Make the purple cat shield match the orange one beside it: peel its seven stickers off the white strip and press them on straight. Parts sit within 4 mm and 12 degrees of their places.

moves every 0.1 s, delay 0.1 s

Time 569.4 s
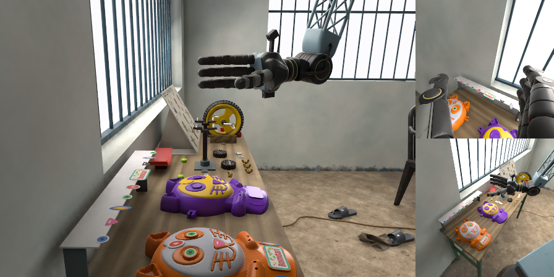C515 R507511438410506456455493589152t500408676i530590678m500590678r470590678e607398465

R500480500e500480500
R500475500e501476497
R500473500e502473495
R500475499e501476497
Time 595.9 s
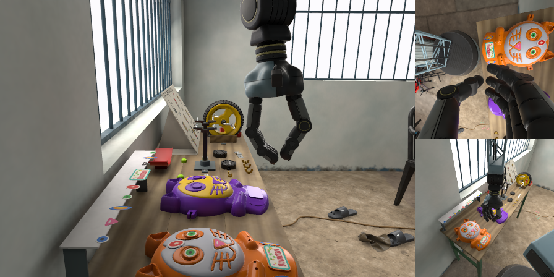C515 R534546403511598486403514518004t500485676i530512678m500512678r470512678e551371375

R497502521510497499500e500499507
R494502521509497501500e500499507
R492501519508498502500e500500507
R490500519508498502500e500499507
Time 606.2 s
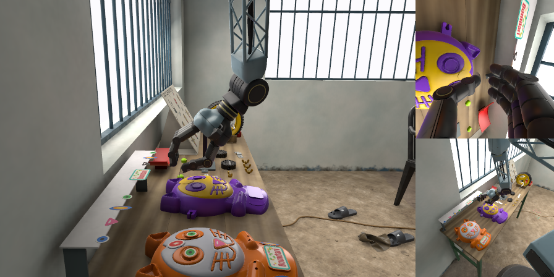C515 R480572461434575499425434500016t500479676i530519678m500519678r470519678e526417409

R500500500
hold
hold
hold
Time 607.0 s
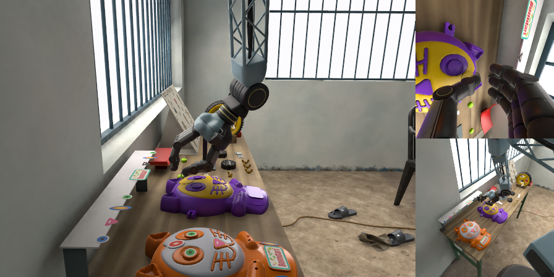C515 R481575461435576500424435500016t500479676i530519678m500519678r470519678e526419410

R503501500500500494500
R502501500500500492500
R501501500500500492500
R502500500500500492500
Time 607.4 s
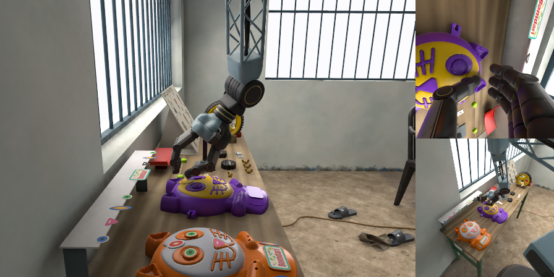C515 R482577461442582500418442500016t500479676i530519678m500519678r470519678e526418409

R502500500500500492500
R501500500500500492500
R501501499500499491500
R501501500500499491500
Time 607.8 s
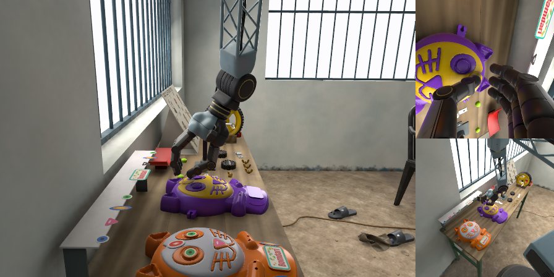C515 R483577461452588500412452500016t500479676i530519678m500519678r470519678e527414409

R501501500500500492500
R500500501500500492500
R500501500500500491500
R500501500500500491500
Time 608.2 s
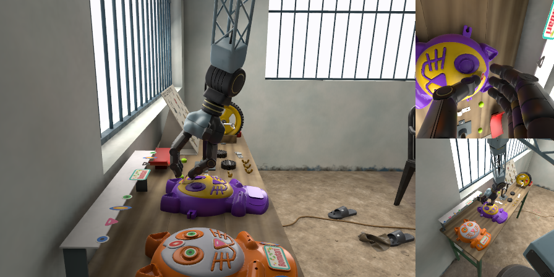C515 R483577461463593499407463500016t500479676i530519678m500519678r470519678e529412411

R501501500500500491500
R501501500500500492500
R500502500500500491500
R500503500500500489500
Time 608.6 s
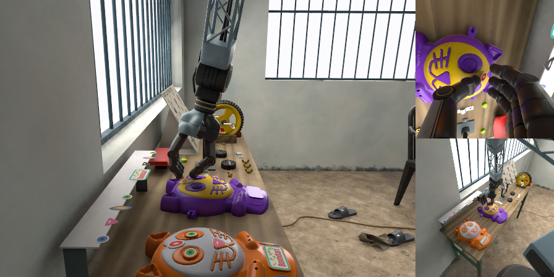C515 R484578461474597499403474500016t500479676i530519678m500519678r470519678e528412410

R499503500500500489500
R500502500501500490500
R501501501501500493500
R501501500500500496500
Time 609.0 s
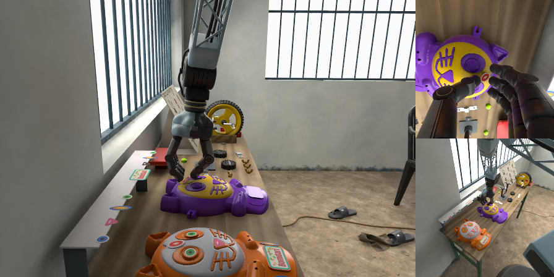C515 R484579461489599500401489500016t500479676i530519678m500519678r470519678e525419400

R500500500500500498500
hold
hold
hold
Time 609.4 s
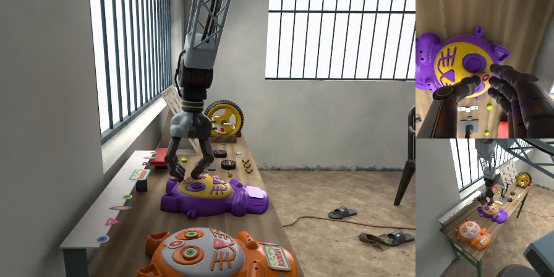C515 R484579461491600500400491500016t500479676i530519678m500519678r470519678e524421397

hold
hold
hold
hold
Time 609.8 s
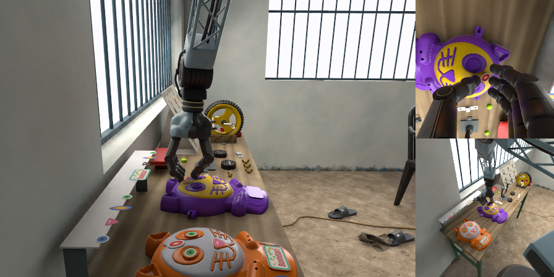C515 R484579461491600500400491500016t500479676i530519678m500519678r470519678e524421397

hold
R499502501500503494500
R497504502501505488500
R496505501501503486500
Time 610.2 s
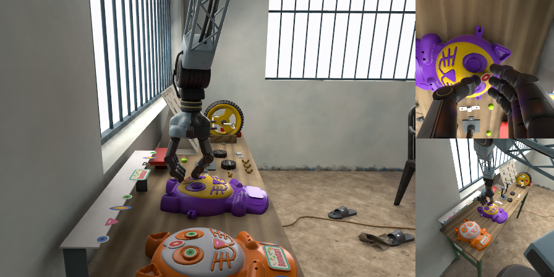C515 R484580462497600499400497502016t500479676i530519678m500519678r470519678e523423395

R498503501500501487500
R500502501500500489500
R499502500500500491500
R499503499500500494500
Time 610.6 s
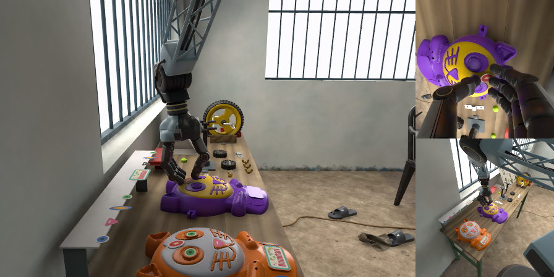C515 R483581462514599500401514504016t500479676i530519678m500519678r470519678e520436388

R500503500
R502505501
R502506501t500499500i500501500m500502501r500501500
R503505500t500498500i500503500m500504501r500503500
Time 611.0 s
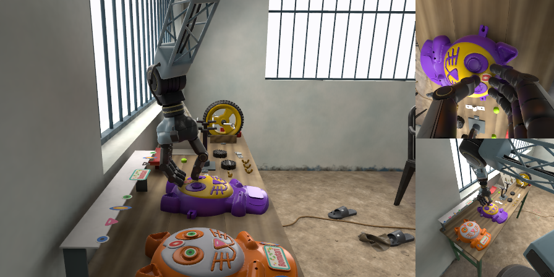C515 R483582462518598500402518504016t500479676i530519678m500517677r470519678e520440388

R504504500t500497499m500506501
Rm500507502e500499504
R503503500t500497500
R502500500m500506502
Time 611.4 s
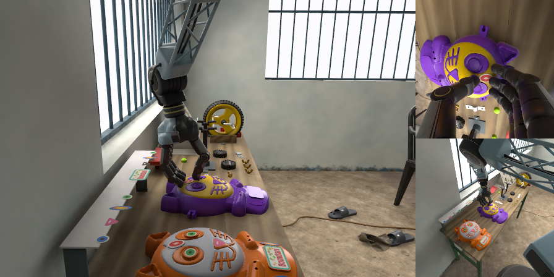C515 R484582462518598500402518504020t500476675i530521678m500519677r470522678e520440388

R501496500t500500501m500506503
R502494500
R504494500t500501500m500502501
R508496499m500498499
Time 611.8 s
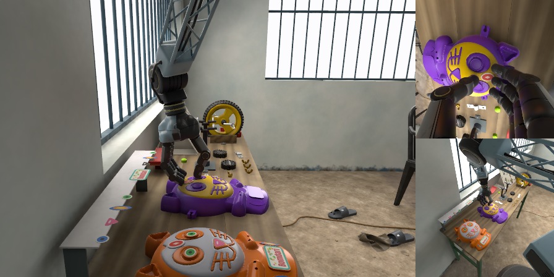C515 R485580462518598500402518504026t500476676i530522678m500525679r470522678e520438388

R509498499m500497499
R507502500m500497499
R504505501
R503507501
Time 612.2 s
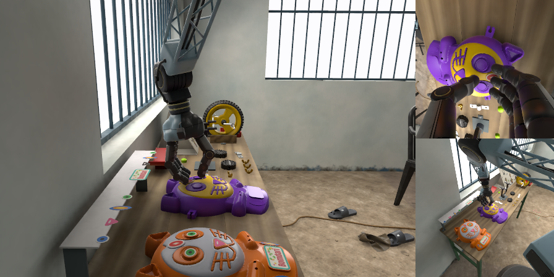C515 R488580461518598500402518504023t500476676i530522678m500522678r470522678e520436387

R501506500
hold
hold
Rm500502502
Rm500503502
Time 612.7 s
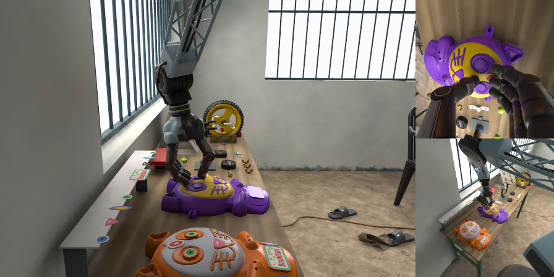C515 R487581462517599500402517504020t500476676i530522678m500520677r470522678e520437387

R502503499500500500500t500502500i500498500m500502502r500498500
R502500499500500503500t500505500i500495500m500498502r500495500
R503497499500500506500i500495500m500498501r500495500
R502492499500500510500t500505500i500495500m500496501r500495500
R501486499500500514500t500505500i500495500m500495500r500494500
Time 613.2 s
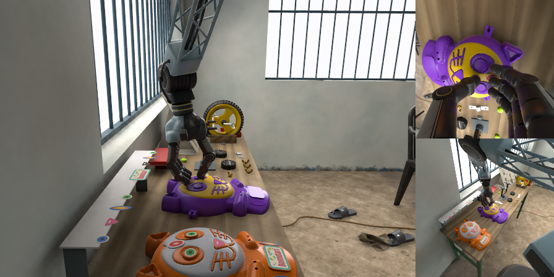C515 R488581461513599500401513504016t500480676i530518678m500519678r470518678e521434388

R500484493499500518500t500505500i500495500m500495500
R499486488500499519500t500503499i500498499m500498499r500498499e517446532
R497490484500499516500t500508497i500495498m500496498r500496498e517456532
R496493482500500513500t500501500i500499500m500499500r500499500e515467529
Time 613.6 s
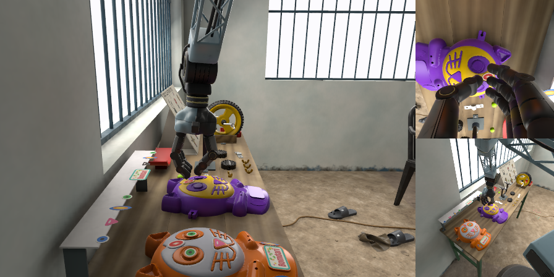C515 R487575459489599500401489504006t500485676i530513678m500514678r470513678e526414397

R495495481500500512500t500505499i500497500m500497500r500497500e514475528
R496495482500500511500t500507497i500496499m500496499r500496499e512480523
R498496484499500510500t500498501i500501500m500500501r500501500e506490508
R497497484499499509500m500501501e498499486
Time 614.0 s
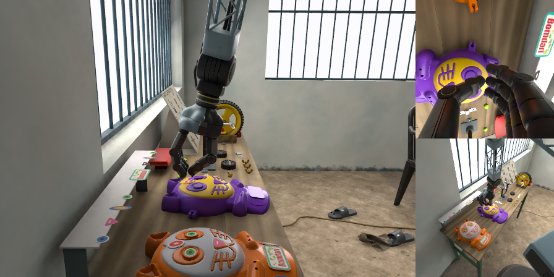C515 R486573451472596501404472503000t500490674i530510677m500511677r470510677e531403407

R496497484500499510500i500503501r500503501e493506470
R495496482500500512500e491510462
R495495479500500514500
R494495476501500516500
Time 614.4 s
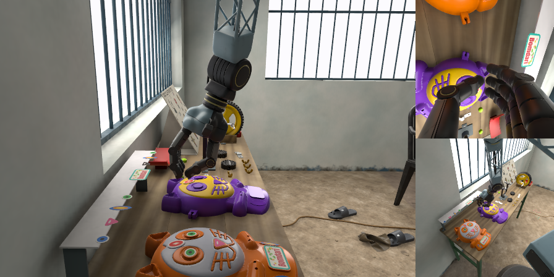C515 R484571444458591500409458503003t500486675i530512678m500512678r470512678e530404398

R493494473501500518500
R493494470501500519500e493521465
R493494470500500520500e493524468
R493495470500499520500
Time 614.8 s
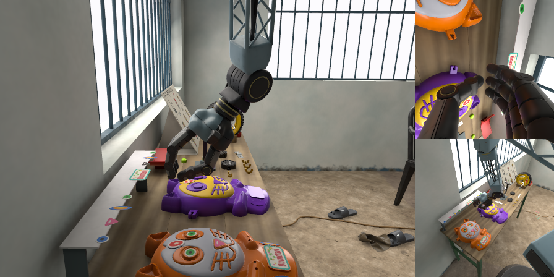C515 R481568433438578501422438502003t500486676i530512678m500512678r470512678e527410383

R493495470500499520500
R492495470500500520500
R492495469500500520500e494531481
R492495468500499520500e494533481
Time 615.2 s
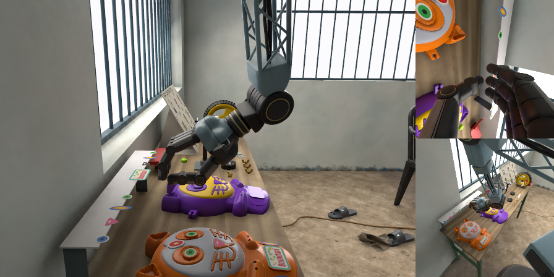C515 R477565420419558501442419502003t500486676i530512678m500512678r470512678e525420374

R492495468500499520500e495534484
R492495470500499520500
R493496472500499519500
R494497475499500516500
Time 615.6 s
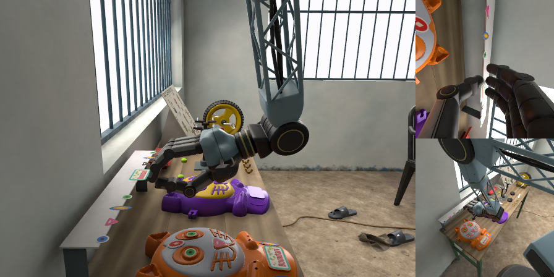C515 R473562408406534501466406500003t500486676i530512678m500512678r470512678e523432367

R495498480499500513500
R496498485499499510500
R498499490500499507500
R498499494500499504500
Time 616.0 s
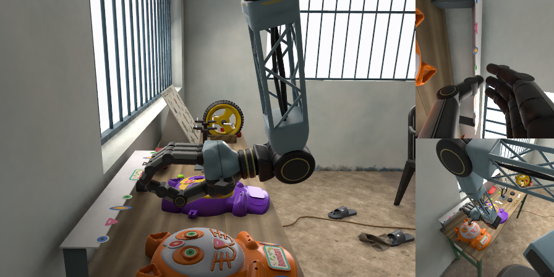C515 R471561399401516501484401500003t500486676i530512678m500512678r470512678e522441364

hold
R500500499499500501500
R500500499500500501500
hold
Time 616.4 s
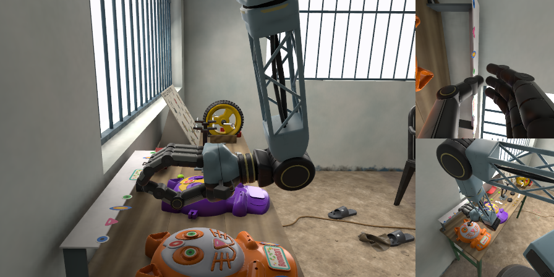C515 R471560398401513500487401500003t500486676i530512678m500512678r470512678e522443364

hold
hold
hold
R498507500
R496514500
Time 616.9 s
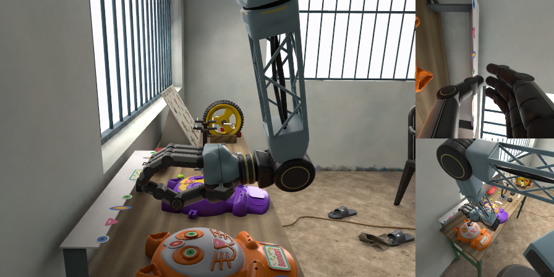C515 R470560397401512500488401500003t500486676i530512678m500512678r470512678e522443363

R494518499e499516500
R493517499e500517497
R492513499e500512498
R492508499
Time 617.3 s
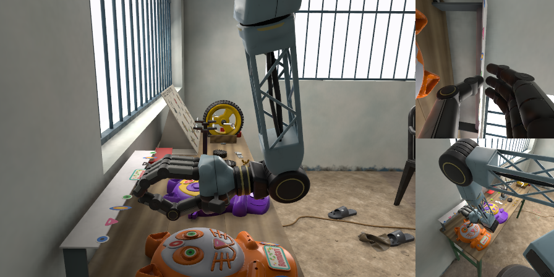C515 R468567397401512500488401500003t500486676i530512678m500512678r470512678e521450363

R492504500
R492500500
R495499500
R498498500
